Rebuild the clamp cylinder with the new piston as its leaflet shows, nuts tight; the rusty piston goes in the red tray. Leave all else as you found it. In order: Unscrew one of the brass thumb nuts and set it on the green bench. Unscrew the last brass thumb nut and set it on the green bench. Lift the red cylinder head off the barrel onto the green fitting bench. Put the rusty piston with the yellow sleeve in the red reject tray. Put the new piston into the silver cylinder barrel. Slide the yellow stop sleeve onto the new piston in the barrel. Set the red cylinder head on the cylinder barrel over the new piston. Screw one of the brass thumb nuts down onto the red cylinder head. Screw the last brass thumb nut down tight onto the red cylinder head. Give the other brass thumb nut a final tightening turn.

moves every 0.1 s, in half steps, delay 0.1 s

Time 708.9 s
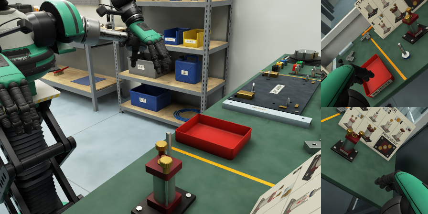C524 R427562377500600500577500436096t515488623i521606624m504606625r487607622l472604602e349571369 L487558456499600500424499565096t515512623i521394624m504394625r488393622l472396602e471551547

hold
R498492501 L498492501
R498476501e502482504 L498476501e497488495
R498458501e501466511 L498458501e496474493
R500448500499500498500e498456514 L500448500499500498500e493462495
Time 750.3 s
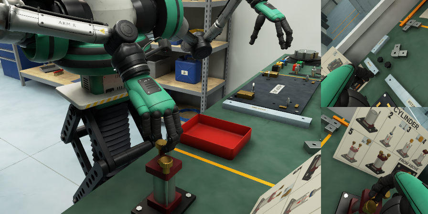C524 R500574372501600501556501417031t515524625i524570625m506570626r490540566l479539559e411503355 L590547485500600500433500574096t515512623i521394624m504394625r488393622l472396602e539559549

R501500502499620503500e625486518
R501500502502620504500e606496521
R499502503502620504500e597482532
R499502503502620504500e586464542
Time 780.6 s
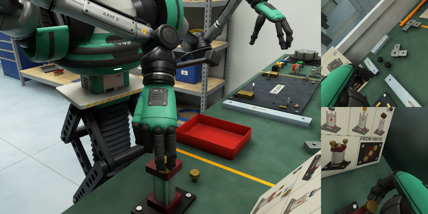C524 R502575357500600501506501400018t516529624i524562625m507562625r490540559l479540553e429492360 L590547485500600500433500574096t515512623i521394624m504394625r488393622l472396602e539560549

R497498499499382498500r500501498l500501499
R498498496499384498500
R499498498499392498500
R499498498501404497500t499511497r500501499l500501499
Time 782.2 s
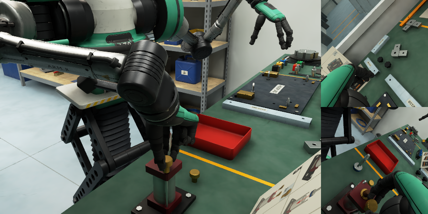C524 R502575357501600499525501597018t515531624i524563625m507564626r490542556l478542551e417515353 L590547485500600500433500574096t515512623i521394624m504394625r488393622l472396602e539560549

R498498501501380502500
R498500501499380503500e592496523
R498500501499380503500
R498498501498382501500e563486522
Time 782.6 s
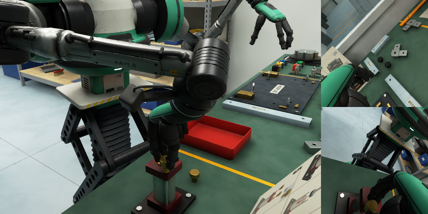C524 R502575357501600500445500583018t514530624i524562625m507563626r490542556l478542551e438516356 L590547485500600500433500574096t515512623i521394624m504394625r488393622l472396602e539560549

R498498501498392501500e543476519
R500498500498432501500
R500498500501472502500
hold
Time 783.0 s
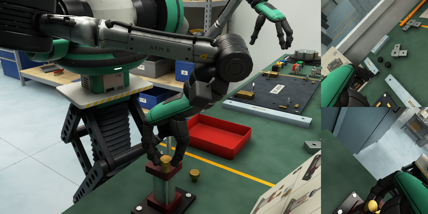C524 R503575357500600500407500537018t515529624i524562625m507563626r490542556l478542551e447512359 L590547485500600500433500574096t515512623i521394624m504394625r488393622l472396602e539559549

R498498501500500500500
hold
hold
Rt501511497r500501500
R498498501500504500500t500505499i499498500m500497499
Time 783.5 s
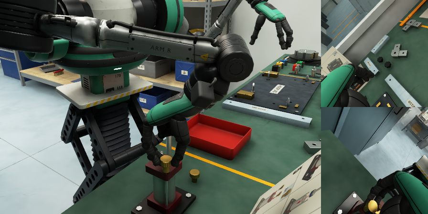C524 R502575357500600500407500536018t515529624i524562625m507562626r490542556l478542551e447512360 L590547485500600500433500574096t515512623i521394624m504394625r488393622l472396602e539559549

R498498501500510500500t499500500i500501500m500501500r500499500
R500496500500522500500t500499500r500499500
R500496500500538500500t500499500i500502500m500502500e489502496
R499498498500570500500t500498500i500502500m500502500
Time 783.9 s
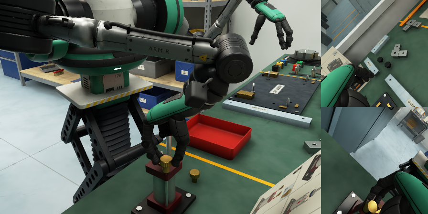C524 R502574357500600500411500546021t514527625i524563625m507564626r490542556l478542551e447512359 L590547485500600500433500574096t515512623i521394624m504394625r488393622l472396602e539559549

R499498498500598500500t500497500i500503500m500503500e456508484
R499500498502614499500t501496500i500505500m500505500r500498502l500499501e436506479
R497498499502618499500t501498500r500499506l501498505
R497500499502620499500i500503500r500499505l500499504e406500478
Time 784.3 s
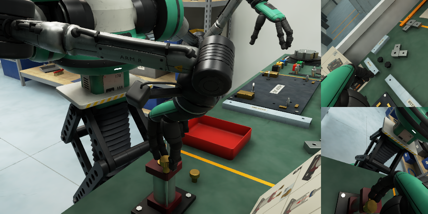C524 R503574357500600499459500591029t515524625i524568625m507568626r490541557l478541552e440514357 L590547485500600500433500574096t515512623i521394624m504394625r488393622l472396602e539559549

R498498501502620499500l500499503
R500498500501620497500r500500502l500500502e390492490
R500498500501620497500r500500502
R498498501501620497500r500500502l501500502e390486508 Le500500500
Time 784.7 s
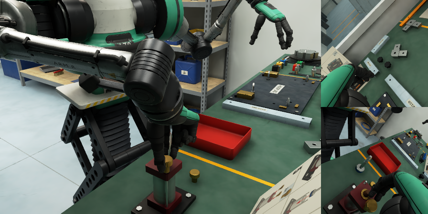C524 R502574357499600499539501592031t515524625i524569625m507570626r490540562l478540556e420513353 L590547485500600500433500574096t515512623i521394624m504394625r488393622l472396602e539560549

R498498501501618497500r500500502
R501498502501608497500r500500502l500500502
R501498502501596497500r500500502l500500502e444476517
R501498502499588498500
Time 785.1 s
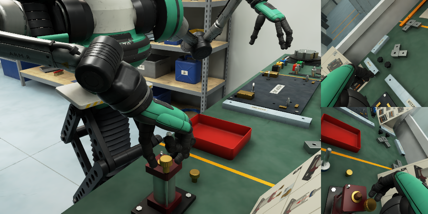C524 R502574357499600500593501537031t515524625i524569625m507570626r490540565l478539558e401510356 L589547485500600500433500574096t515512623i521394624m504394625r488393622l472396602e539560549

R500498504500582500500e476484510
R500500504500580500500e486508503
R501502502500582500500e498520496
R499500498500592500500e516520492
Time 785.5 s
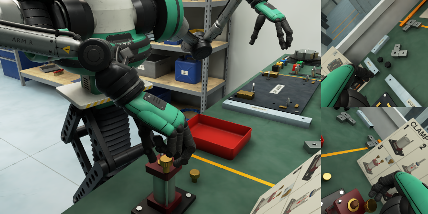C524 R502574357499600500598501481031t515524625i524569625m507570626r490540566l478539559e395508358 L590547485500600500433500574096t515512623i521394624m504394625r488393622l472396602e539560549

R502498499500600500500
R502498499498610501500
R503500501498616501500
R503500501498618501500e612478491
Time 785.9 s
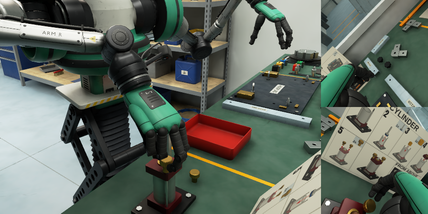C524 R502574357500600501562501421031t515524625i524569625m507570626r490540566l478539559e402509355 L589547485500600500433500574096t515512623i521394624m504394625r488393622l472396602e539560549

R501500502499620503500
R500500500499620503500
R499500503502620504500e612498513
R499502503502618504500e604478524
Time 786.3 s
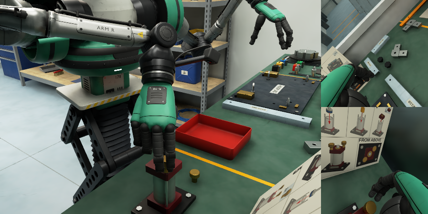C524 R503574357502600500484500401031t515524625i524569625m507570626r490540566l478539559e424507354 L590547485500600500433500574096t515512623i521394624m504394625r488393622l472396602e540560549

R500500504502618504500e597452537
R499502503502620504500e585454540
R499500503501614502500e570466537
R501498502501574502500
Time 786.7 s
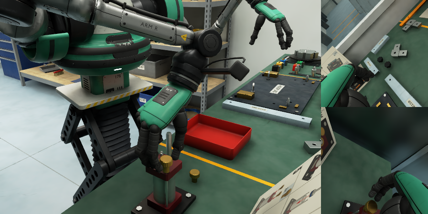C524 R502575357501600500417501445031t515524625i524569625m507570626r490540566l478539559e442501360 L590547485500600500433500574096t515512623i521394624m504394625r488393622l472396602e539560549

R500498500501530502500
hold
R498500501
hold
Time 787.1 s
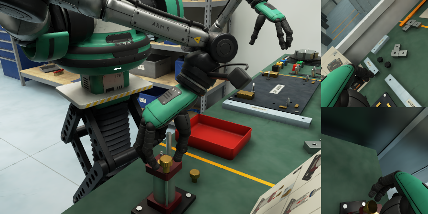C524 R502574357500600500406500465031t515524625i524569625m507570626r490540566l478539559e447499363 L590547485500600500433500574096t515512623i521394624m504394625r488393622l472396602e539559549

Rt500506500i500495500m500494500
hold
Rt500506500i500495500m500494500
R500500500500498500500t500501500i500495500m500494500
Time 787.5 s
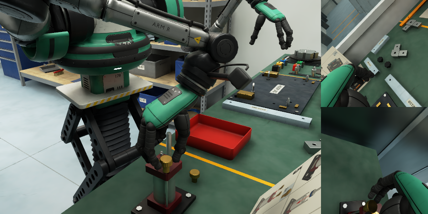C524 R502575357500600500407500464022t515528625i524565625m507565626r490540566l478539559e448499363 L590547485500600500433500574096t515512623i521394624m504394625r488393622l472396602e539559549

Ri500495500m500494499
R498500501500496500500t500500499i500494500m500499499
R500500500500490500500t500507498i499499499m499497498
R500500500500480500500t501513497i499498499m499495498r500500498l501500498
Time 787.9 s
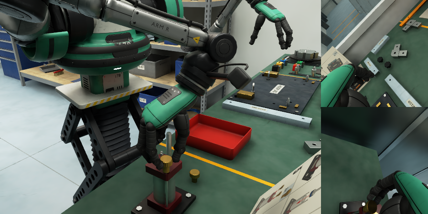C524 R502575357500600500407500462020t515527625i524561626m507562626r490540566l478539559e447499363 L589547485500600500433500574096t515512623i521394624m504394625r488393622l472396602e539559549

R500498500500454500500r500500497e485480501
R500498500500418500500t500510498i499496499r500500497l501500497
R500498500499392498500r500500497
R500498500499382498500t499510497i499495498m500494498r500500497l501500498e430474486
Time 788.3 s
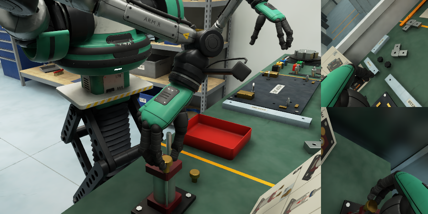C524 R503575357500600500430500428018t516529625i524562626m506562626r490540563l479539557e444496363 L590547485500600500433500574096t515512623i521394624m504394625r488393622l472396602e539560549

R497498499499382498500t499512497r500500497l500500498
R500498500500382500500t499513496i499495498r500500497l500500498
R500498500500380500500l500500498
R498498501499380498500r500501497l500501498e370546478
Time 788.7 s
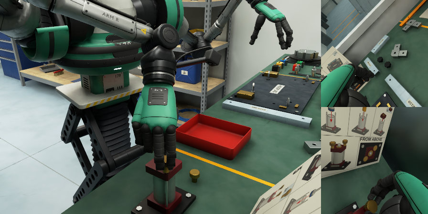C524 R503575357499600501505501400017t516529624i523562625m506562626r490540559l479540554e428493359 L590547485500600500433500574096t515512623i521394624m504394625r488393622l472396602e539559549

R497498499499382498500l500501498
R496498497499384498500
R498498496499392498500t499511497i499493498m500493497r500501499l500501499
R499498498501404497500
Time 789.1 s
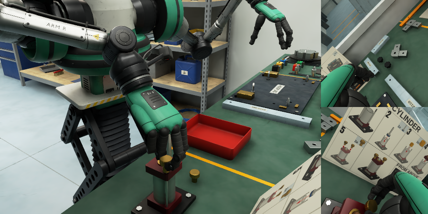C524 R502575357499600500577501436017t516530624i523563625m506562626r490541557l478541552e405501357 L590547485500600500433500574096t515512623i521394624m504394625r488393622l472396602e539560549

R498498496502414499500
R498498496502418499500t498512497i499494498r499501499
R498498496502420499500e491532496
R498498496502422499500e499552489
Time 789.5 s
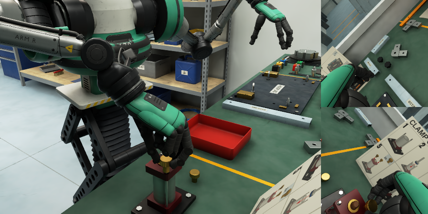C524 R502575357499600499600501492017t516530624i524562625m506562626r490542556l478541551e396505358 L590547485500600500433500574096t515512623i521394624m504394625r488393622l472396602e539560549

R497498495502418499500e516556487 Le500500500
R498498496502408499500
R500498496502398499500t497510497i499493498m500492497r500501500
R501498497503388501500
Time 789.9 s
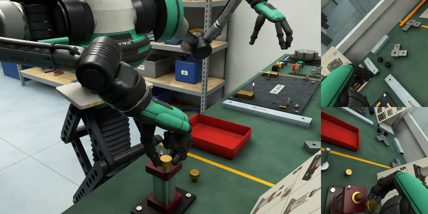C524 R502575357500600498586501550017t516531624i524563625m506563626r489542556l478541551e399515356 L590547485500600500433500574096t515512623i521394624m504394625r488393622l472396602e539560549

R499498498503384501500
R499498498503380501500
R499498498501380502500e617506502
R500498500501380502500e617492511
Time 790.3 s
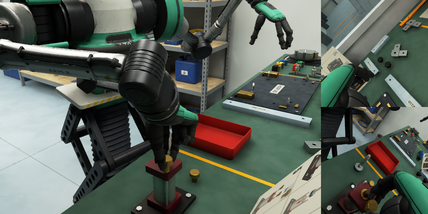C524 R502575357501600499523501597017t514531624i524563625m506563626r490543556l478541551e417519353 L590547485500600500433500574096t515512623i521394624m504394625r488393622l472396602e539560549

R500498500501380502500
R500498500499380503500e598490522
R500498500499380503500e580484525
R500498500499380503500e566470525
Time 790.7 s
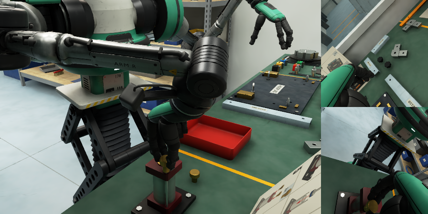C524 R502574357502600500443501582017t513530624i524562625m506563626r490543556l478541551e437518356 L590547485500600500433500574096t515512623i521394624m504394625r488393622l472396602e539560549

R501498502499394503500t501511497e547464521
R499498503499436503500
R498498501499476503500
hold
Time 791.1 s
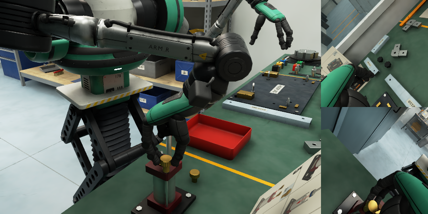C524 R502574357501600500407501537018t514529624i524561625m506562626r490543556l478541551e446512359 L590547485500600500433500574096t515512623i521394624m504394625r488393622l472396602e539560549

Ri499496499m500494497
Rt499508498i500497499m500495498
R500498500500504500500t500504499i500499499m500498499
R500498500500508500500t500499500i500500499m500500501
R500498500500518500500i500501500m500501500
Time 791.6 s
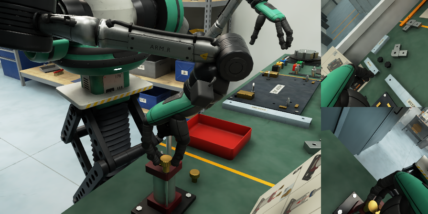C524 R502574357500600500407500537018t514529624i524562625m506562626r490543556l478541551e447512359 L590547485500600500433500574096t515512623i521394624m504394625r488393622l472396602e539560549

R498496501500530500500t500499500i500502501m500501500e496498497
R500498500500558500500t500498500i500502501m500502500
R499498498500590500500t500496500i500504500m500504500e464504487
R499500498502612499500t501496500i500505500m500506499r500498503l500499501
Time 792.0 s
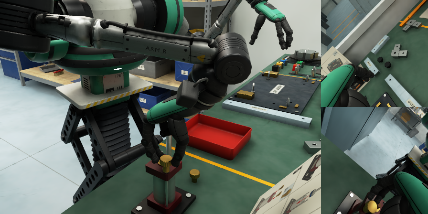C524 R502574357500600499417500556023t514527625i524564625m506564626r490543556l478541551e446512359 L590547485500600500433500574096t515512623i521394624m504394625r488393622l472396602e539560549

R499498498502620499500t501498500r500499503l501498505e421504477
R497498499502620499500r500498507l500499504
R497498499502620499500i500501500e394498481
R498498501502620499500r500500503l500500502
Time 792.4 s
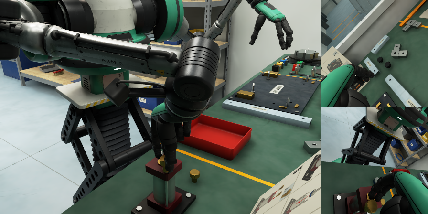C524 R502574357499600499483501598031t515523625i524569625m506570625r490541560l478540555e432513355 L590547485500600500433500574096t515512623i521394624m504394625r488393622l472396602e539560549

R500498500501620497500r500500502e388494495
R500498500501618497500r500500502l501500502
R498498501501618497500e399482512 Le500498500
R499498503501610497500r500500501l500500502
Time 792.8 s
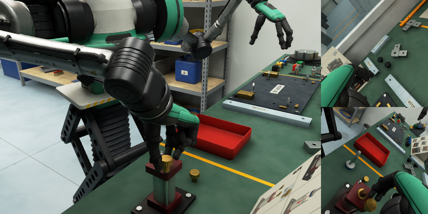C524 R502574356499600499561501579031t515523625i524569625m506570625r490541565l478540557e411512354 L590547485500600500433500574096t515512623i521394624m504394625r488393622l472396602e539560549

R499498503499600498500l500500501
R502498504499590498500e459470516
R502498504501584497500l501499501e470476513
R501498502502580499500e483494506
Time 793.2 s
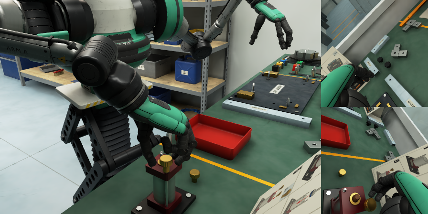C524 R502574357499600500598501520031t515523625i524569625m506570625r490541566l478540559e398508357 L589547485500600500433500574096t515512623i521394624m504394625r488393622l472396602e539560549

R499500503500580500500e493516499
R498502501498586501500e510526493
R500500500500594500500
R502498499500604500500
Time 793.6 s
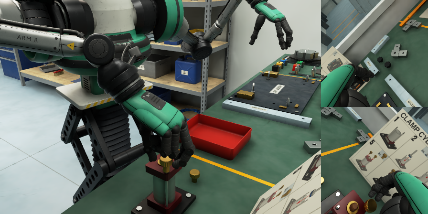C524 R502574357499600500593501464031t515523625i524569625m506570625r490540566l479539560e396509357 L590547485500600500433500574096t515512623i521394624m504394625r488393622l472396602e539560549

R503498501500612500500
R503500501498618501500e608478488
R501502502499620503500
R500500500499620503500
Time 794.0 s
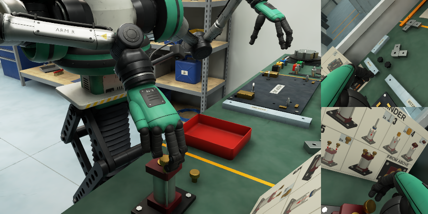C524 R502574357501600501543500410031t515523625i524569625m506570625r490540566l479539560e410507355 L590547485500600500433500574096t515512623i521394624m504394625r488393622l472396602e539560549

R501500502502620504500e614498510
R499500503502620504500e608486520
R500502504502620504500e601462532
R499500503502620504500e591454539
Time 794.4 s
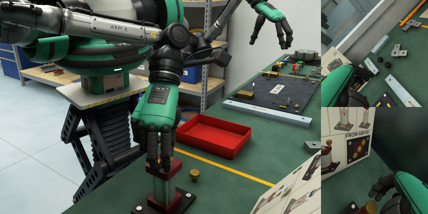C524 R502574357502600500463501407031t515523625i524569625m506570625r490540566l479539560e432506356 L590547485500600500433500574096t515512623i521394624m504394625r488393622l472396602e539560549

R499502503502620504500e577468538
R499496503502590504500
R501498502501546502500
R498500501e504496504
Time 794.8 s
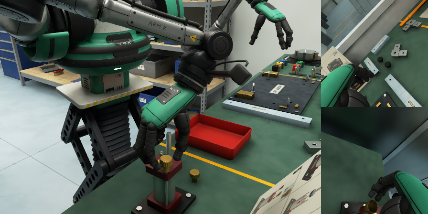C524 R503574357500600499409500459031t515523625i524569625m506570625r490540566l479539560e446499362 L590547485500600500433500574096t515512623i521394624m504394625r488393622l472396602e539559549

hold
hold
Rt500504500i500497500m500497500
Rt500506500i500495500m500495500
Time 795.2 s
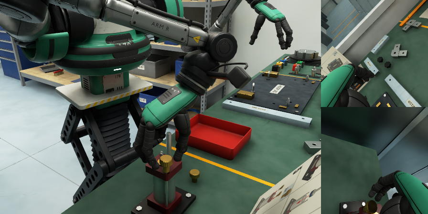C524 R502574357500600499406500465031t515523625i524569625m506570625r490540566l479539560e447499363 L590547485500600500433500574096t515512623i521394624m504394625r488393622l472396602e539560549

Rt500506500i500495500m500495500
R500500500500498500500t500505500i500495500m500495500
R500500500500496500500t500500499i500495500m500495500
R498500501500494500500i500495500m500495500
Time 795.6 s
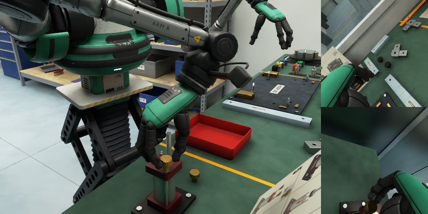C524 R503574357500600500407500464021t515528625i524564625m506565625r490540566l479539560e447499363 L590547485500600500433500574096t515512623i521394624m504394625r488393622l472396602e539560549

R498500501500486500500t500505499i499499499m500499499
R500500500500470500500t501511499i499498499m500499499r500500499l500500499
R500500500500436500500t501515497i499496498m500497498r500500497l501500497
R500498500500404500500i499494498m500496498e455474491
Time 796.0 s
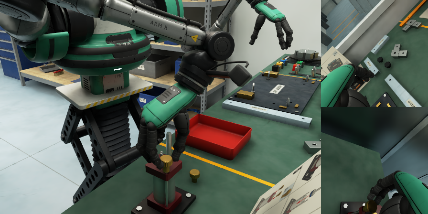C524 R502574357500600500411500454019t515529625i524562625m506563625r490540566l479539559e446498363 L590547485500600500433500574096t515512623i521394624m504394625r488393622l472396602e539560549

R497498499500384500500m500495498r500500497l501500497
R497498499500380500500r500500497l501500497e424474487
R499498498499380498500t500512496
R499498498499380498500r500500497l500500498
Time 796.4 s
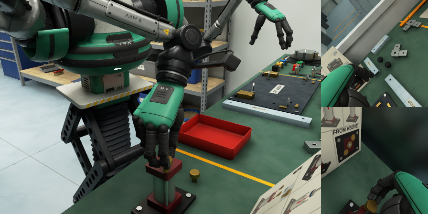C524 R503574357500600501465500406018t516530625i524562625m506563625r490540562l479539555e435494360 L590547485500600500433500574096t515512623i521394624m504394625r488393622l472396602e539560549

R499498498499382498500e380528479
R497498499499382498500t499512497r500501497l500501498e373550483
R499498498499382498500
R498498496499386498500
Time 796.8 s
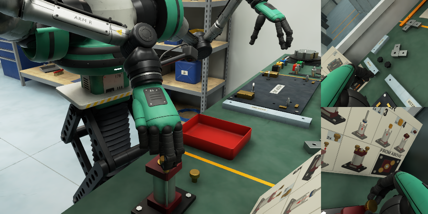C524 R502574357499600501545501411017t516530624i524562625m506563625r490540559l479539553e413498357 L590547485500600500433500574096t515512623i521394624m504394625r488393622l472396602e539560549

R498498496499398498500r500501499l500501499
R498498496501410497500
R498498496501416497500
R500498496501418497500t499511497r499501499l500501499e486532498
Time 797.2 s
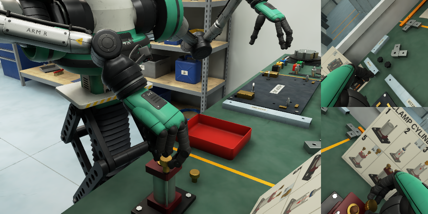C524 R502574357499600500593501464017t516530624i524563625m506563625r490541557l479541552e397504358 L590547485500600500433500574096t515512623i521394624m504394625r488393622l472396602e539560549

R500498496502420499500e498544492
R500498496502420499500e510554488 Le500502500
R500498496502412499500e527556487
R498498496502404499500
